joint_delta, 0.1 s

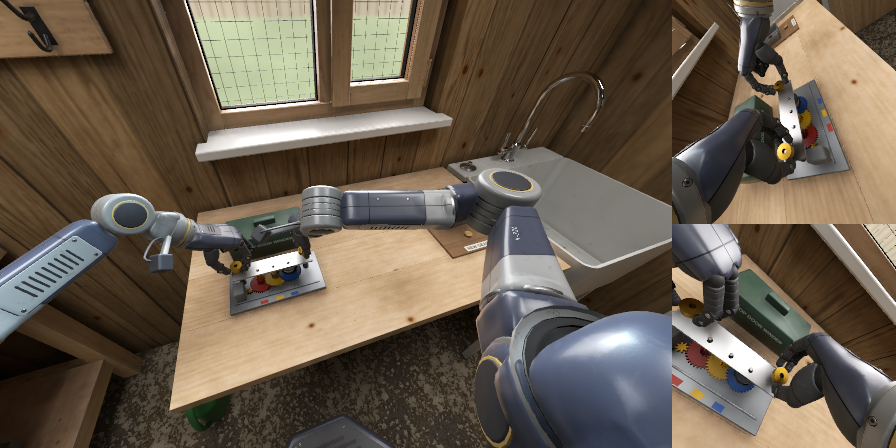R joints 32 89 -90 105 55 -77 71, 506 -68 89, 0 0 -100, 99 10 0, 24, tips 14 27 125, 23 66 126, 5 66 125, -10 43 56, -22 42 51. L joints 43 82 -82 88 102 -66 -35, 501 96 88, 0 0 -100, -25 97 1, 24, tips 14 -27 124, 25 -65 125, 5 -67 126, -10 -42 56, -22 -41 51. Torso joints 517. Base. Head -18 43. Camera 112 -25 543, 69 -23 -69, -31 -95 0

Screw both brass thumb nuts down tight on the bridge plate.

R567504494487602655231509t500494499i500505500m500506500r500499502l500499501 L532539454594372594804510t501506500i499492500m500494499r500502503l501502503 T501 B500500500
